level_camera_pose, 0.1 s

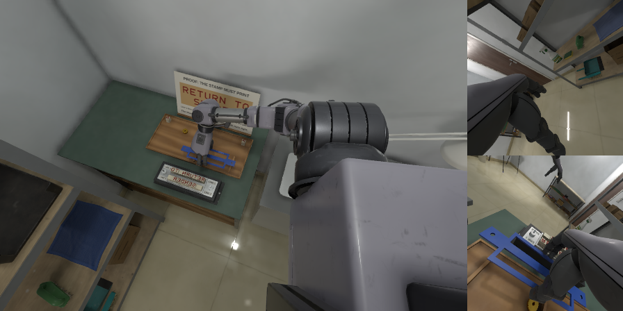R -116 861 385, -1 100 0, -33 0 -94, 67, tips 15 4 125, 24 86 126, 5 86 125, -11 40 61, -27 38 55. L -150 818 -324, -3 94 -34, 96 12 25, 96, tips 15 12 123, 26 -105 124, 5 -106 125, -16 -106 122, -40 -102 103. Base. Head -83 66. Camera 1751, 0 91 41, 100 0 0
R471715346499600500467500406067t500500500i500500500m500500500r500500500l500500500 L463705169497594466596512525096t500500500i500500500m500500500r500500500l500500500 B500500500 E500500

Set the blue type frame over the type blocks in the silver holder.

R463714338499600499467499406052t501517500i499491500m500492499r500501497l500500499 L463704169
